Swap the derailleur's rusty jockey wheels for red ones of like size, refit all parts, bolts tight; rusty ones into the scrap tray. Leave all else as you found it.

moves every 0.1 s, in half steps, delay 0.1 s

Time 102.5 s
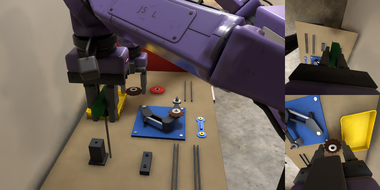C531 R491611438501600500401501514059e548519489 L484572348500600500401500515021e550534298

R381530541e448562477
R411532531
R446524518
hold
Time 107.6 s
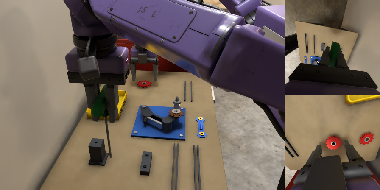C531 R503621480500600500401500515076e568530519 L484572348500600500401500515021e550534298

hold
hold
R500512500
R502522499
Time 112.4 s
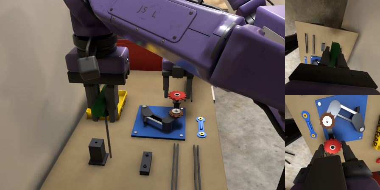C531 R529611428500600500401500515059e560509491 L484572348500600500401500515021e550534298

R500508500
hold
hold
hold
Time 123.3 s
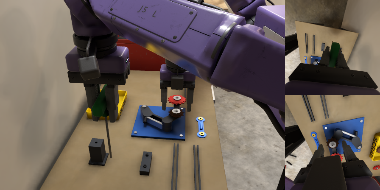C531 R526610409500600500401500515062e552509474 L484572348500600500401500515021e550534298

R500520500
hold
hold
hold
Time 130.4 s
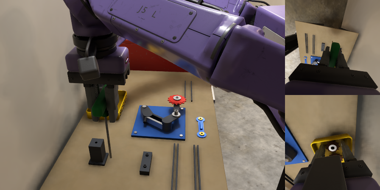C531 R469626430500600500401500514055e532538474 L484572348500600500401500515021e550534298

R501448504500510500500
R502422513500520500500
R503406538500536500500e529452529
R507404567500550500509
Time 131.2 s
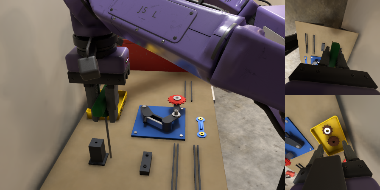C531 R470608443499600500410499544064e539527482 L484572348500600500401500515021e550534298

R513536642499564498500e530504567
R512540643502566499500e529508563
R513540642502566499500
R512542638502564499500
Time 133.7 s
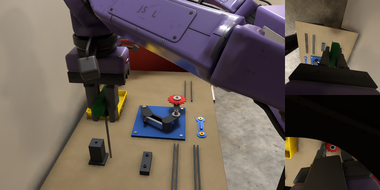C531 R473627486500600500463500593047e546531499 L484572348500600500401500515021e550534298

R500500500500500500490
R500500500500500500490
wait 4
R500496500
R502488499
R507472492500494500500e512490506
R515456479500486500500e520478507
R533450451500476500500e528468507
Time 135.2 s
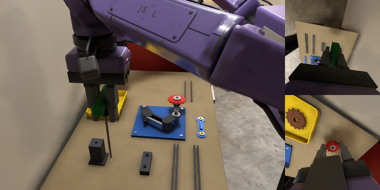C531 R481618474499600500447499585047e551525500 L484572348500600500401500515021e550534298

R583474381500456497500e519462481
R583474381500456497500e516466478
R583474381499456498500e512468476
R582472379499456498500e510470470
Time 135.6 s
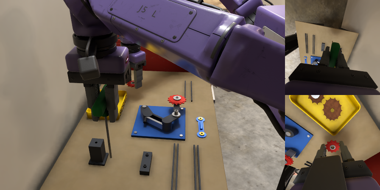C531 R494614456500600501429499571047e554518497 L484572348500600500401500515021e550534298

R582472379499456498500e507470465
R583474381500456500500e503472460
R583474381500456500500e499474456
R583474381500456500500
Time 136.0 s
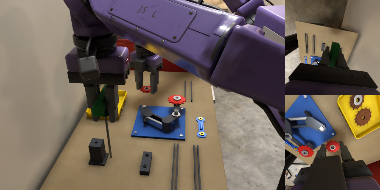C531 R506610438500600501415499552047e555513492 L484572348500600500401500515021e550534298

R583474381499456498500
R583476381499456498500
R580484386499458498500
R564506408499462498500
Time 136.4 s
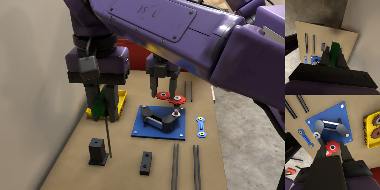C531 R519606420499600501405499532047e555509484 L484572348500600500401500515021e550534298

R546526434499468498500
R525530464497478500500
R512522483497488500500e484512492
hold
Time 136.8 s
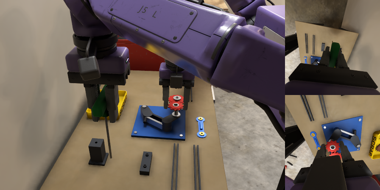C531 R526609410500600501401500516047e553509476 L484572348500600500401500515021e550534298

hold
hold
hold
R499502498
R497504500
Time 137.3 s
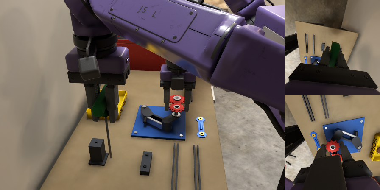C531 R526610409500600500401500515047e552510476 L484572348500600500401500515021e550534298

R498506501
R500508500
R500508500
R500508500
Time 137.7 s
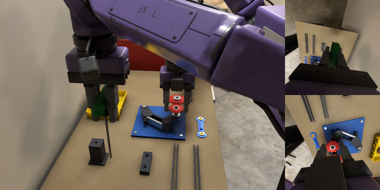C531 R526611409500600500401500515047e551510476 L484572348500600500401500515021e550534298

hold
hold
hold
R501510502
R501518502
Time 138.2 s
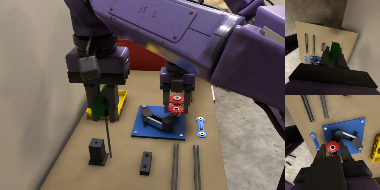C531 R526612409500600500401500515047e551510475 L484572348500600500401500515021e550534298

R500520500
R500514500500500500512
hold
hold
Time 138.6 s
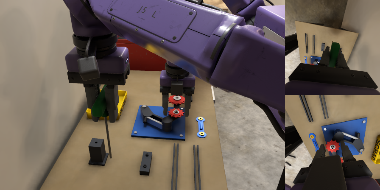C531 R526614409500600500401500515059e550511474 L484572348500600500401500515021e550534298

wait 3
R500490500
R500476500
R492452503
R480436507
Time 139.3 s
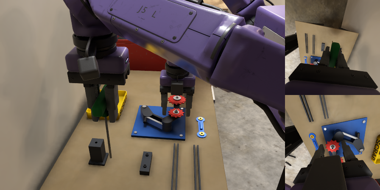C531 R526613409500600500401500515059e550511474 L484572348500600500401500515021e550534298

R447442519e507502530
R414462532500500500479e489518528
R384490541e469536523
R369514548e459546515
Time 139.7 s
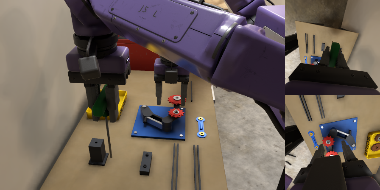C531 R520605411500600500401500515050e552510478 L485572348500600500401500515021e550534298

R364528551e453554507
R364534551e451558501
R362536552e450562497
R362536552e450564490
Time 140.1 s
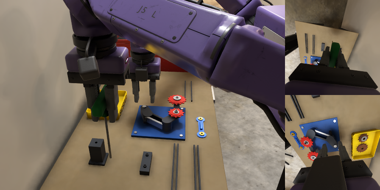C531 R500607418501600500401501515038e545518480 L484572348500600500401500515021e550534298

R364536551e449568485
R368536550e453568480
R391538541e459564478
R420536530e469554481
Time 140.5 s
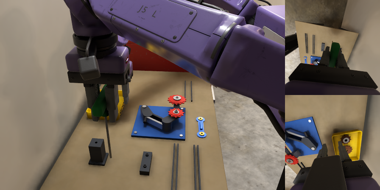C531 R480613426501600500401501514038e538528479 L484572348500600500401500515021e550534298

R453528517
R476516508
hold
hold
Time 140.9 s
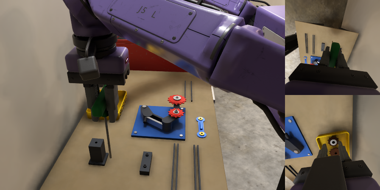C531 R469617430501600500401501515038e534535476 L484572348500600500401500515021e550534298

hold
hold
R500512500
R500524500
R500534500
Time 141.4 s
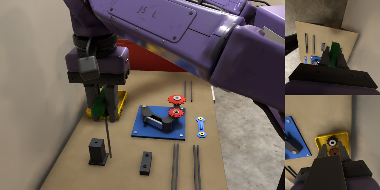C531 R469618430500600500401500515038e534535476 L484572348500600500401500515021e550534298

R500536500
R500530500
R500520500
hold
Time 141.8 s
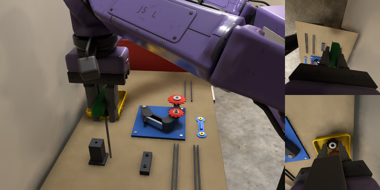C531 R469623430500600500401500514038e533537475 L484572348500600500401500515021e550534298

hold
hold
R500500500500500500462
hold
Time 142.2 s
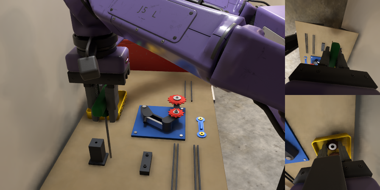C531 R469624430500600500401500514038e532538475 L484572348500600500401500515021e550534298

hold
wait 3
R500496500
R501486502
R504456499
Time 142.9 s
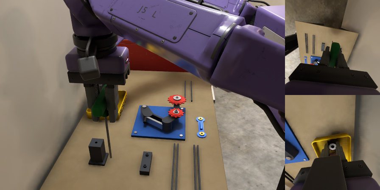C531 R469624430500600500401500514024e532538475 L484572348500600500401500515021e550534298

R514424495
R538398487
R565392477e543426521
R597410466e549424526
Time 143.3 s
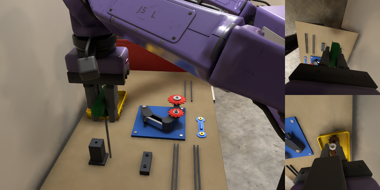C531 R471613429499600500401499515024e535533476 L484572348500600500401500515021e550534298

R624438455e551430525
R640470451e550436520
R649492446e548444511
R652504447e544450502
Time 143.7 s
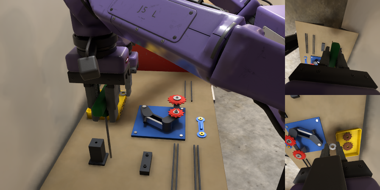C531 R489604422499600500401499515024e542521480 L484572348500600500401500515021e550534298

R654510446e541454495
R654512446e538456487
R649514449e535460479
R623526458e521470475
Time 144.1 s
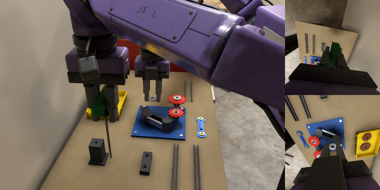C531 R512605414499600500401499515024e549514480 L484572348500600500401500515021e550534298

R590536470e508484474
R554534482e499494478
Re496500488
hold
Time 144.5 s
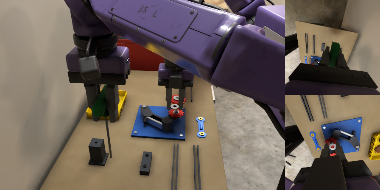C531 R525609410500600500401500515024e552510476 L484572348500600500401500515021e550534298

hold
hold
hold
R500502500
R500504500
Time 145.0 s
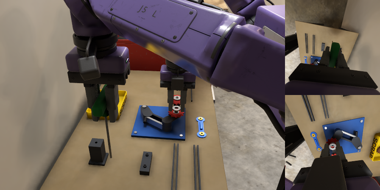C531 R526610409500600500401500515024e551510476 L484572348500600500401500515021e550534298

R500506500
R500508500
R500508500
R500508500
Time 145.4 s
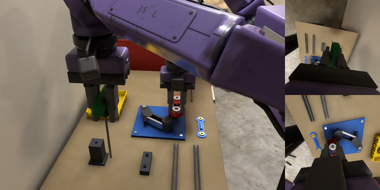C531 R526611409500600500401500515024e551510475 L484572348500600500401500515021e550534298

hold
hold
hold
hold
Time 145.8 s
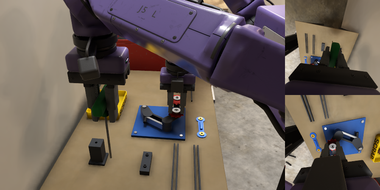C531 R526612409500600500401500515024e551510475 L484572348500600500401500515021e550534298

R500502500
R500504500500500500512
hold
hold
hold
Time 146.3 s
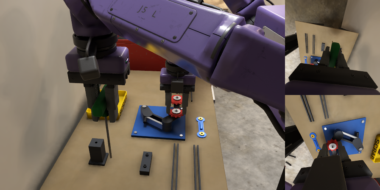C531 R526612409500600500401500515036e550510475 L484572348500600500401500515021e550534298

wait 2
R500492500
R503482500
R512462499
R529450499500500500490
R565460497
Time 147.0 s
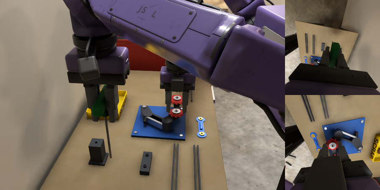C531 R526610409500600500401500515036e552510475 L484572348500600500401500515021e550534298

R596486496e538472501
R606534496e520480480
R595570497e499492458
R563586498e483502448
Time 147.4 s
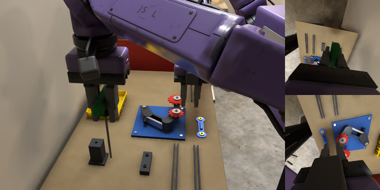C531 R538607409499600500401500515026e557505476 L484572348500600500401500515021e550534298

R534578499e477510449
R514554499e482510466
R506530501500500500500e489508481
hold
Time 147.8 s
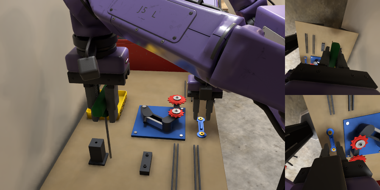C531 R546619408500600500401500515026e555506469 L484572348500600500401500515021e550534298

hold
hold
hold
R500510500
R500520500
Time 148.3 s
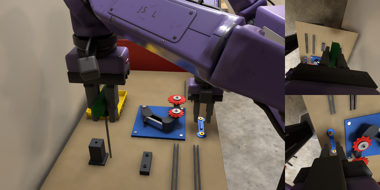C531 R546620408500600500401500515026e554506468 L484572348500600500401500515021e550534298

R500530500
R500532500
R500526500
hold
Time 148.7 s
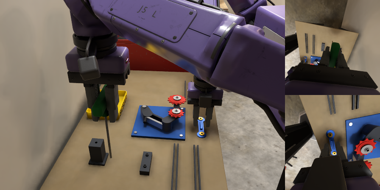C531 R546625408500600500401500515026e553507465 L484572348500600500401500515021e550534298

R500508500
hold
hold
R501500502500500500474
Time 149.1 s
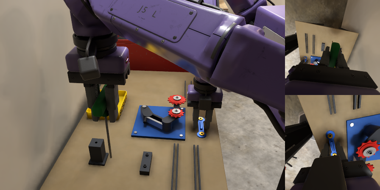C531 R546626408500600500401500515026e552508463 L484572348500600500401500515021e550534298

hold
R501500502
R500500500
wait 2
R500496500
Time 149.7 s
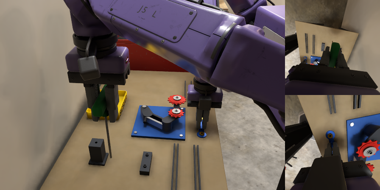C531 R546626409500600500401500515007e552508463 L484572348500600500401500515021e550534298

R500490500
R500472500
R500454500
R500434500
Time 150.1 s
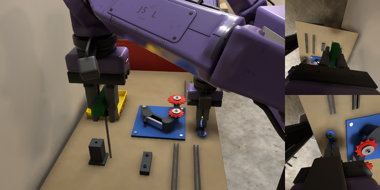C531 R546624409500600500401500515007e552507464 L484572348500600500401500515021e550534298

R501420502
R501412502e533484558
R497410502
R483418510
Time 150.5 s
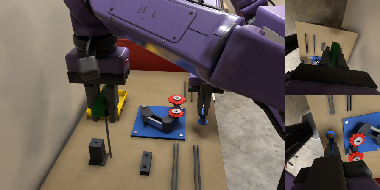C531 R546612409500600500401500515007e557504472 L484572348500600500401500515021e550534298

R466430518
R450458530
R436486538
R428510541
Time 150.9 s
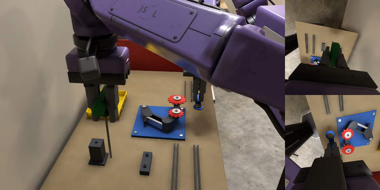C531 R541602411500600500401500515007e561504480 L484572348500600500401500515021e550534298

R427526542
R437536536e471530519
R453540527
R473530517
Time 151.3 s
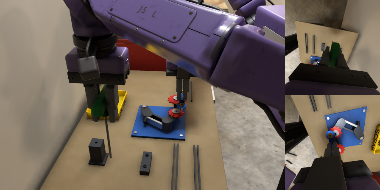C531 R530606417500600500401500515007e558507484 L484572348500600500401500515021e550534298

R486518508
hold
R498502501
hold
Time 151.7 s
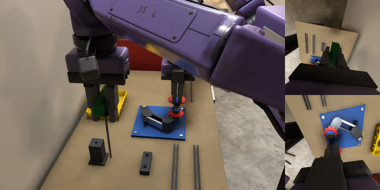C531 R528609419500600500401500515007e555510485 L484572348500600500401500515021e550534298

hold
R500500500
R500502500
R500504500
R500506500
R500506500
R500506500
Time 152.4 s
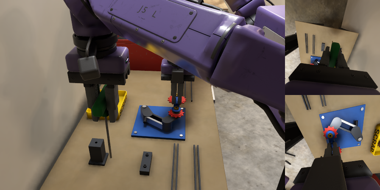C531 R528610419500600500401500515007e555510485 L484572348500600500401500515021e550534298

hold
hold
R500502500
hold
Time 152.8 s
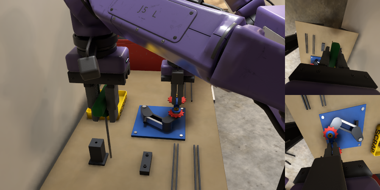C531 R528610419500600500401500515007e555510484 L484572348500600500401500515021e550534298

hold
R500500500500500500519
hold
hold
hold
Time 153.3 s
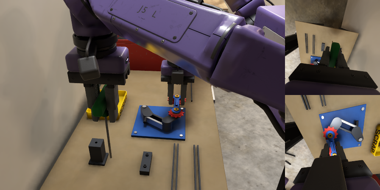C531 R528610419500600500401500515026e555510484 L484572348500600500401500515021e550534298

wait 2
R500492500
R500482497
R495464486
R485454469
R468468434
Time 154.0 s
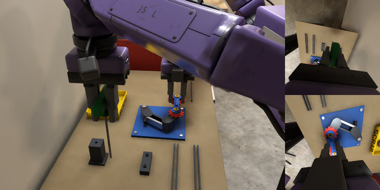C531 R527607418500600500401500515026e555510484 L484572348500600500401500515021e550534298

R452496401500500500494
R441522377e435530386
R434536364
R434542360
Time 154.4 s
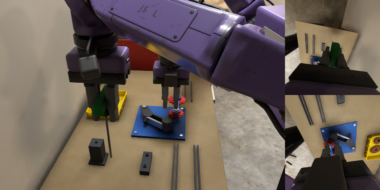C531 R520606404500600501401500515020e551510474 L484572348500600500401500515021e550534298

R434544360
R435544359
R435544362
R439540371e470588385
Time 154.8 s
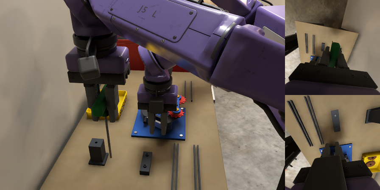C531 R510613383500600501401500515020e542519454 L484572348500600500401500515021e550534298

R448536389
R464524425
hold
hold
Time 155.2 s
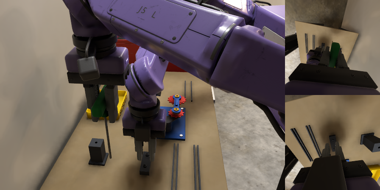C531 R503618367500600501401500515020e538531437 L484572348500600500401500515021e550534298

hold
hold
hold
R499510498
R499520498
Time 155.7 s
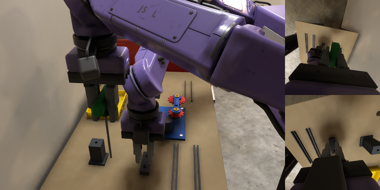C531 R502618366500600500401500515020e538533436 L484572348500600500401500515021e550534298

R500530500
R500532500
R500526500
R500516500
